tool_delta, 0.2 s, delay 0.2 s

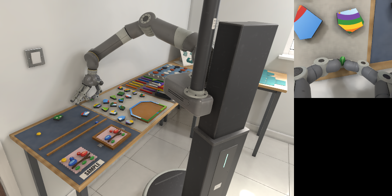R -344 591 1114, -10 99 -12, -65 -15 -75, 5, tips 0 -16 158, 30 117 163, 0 12 160, -30 115 165. Base. Camera 1414, 2 45 89, 100 -4 0

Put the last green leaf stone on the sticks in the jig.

R558525465500500500496t500501499i500499501m500498499r500504496 B500500500
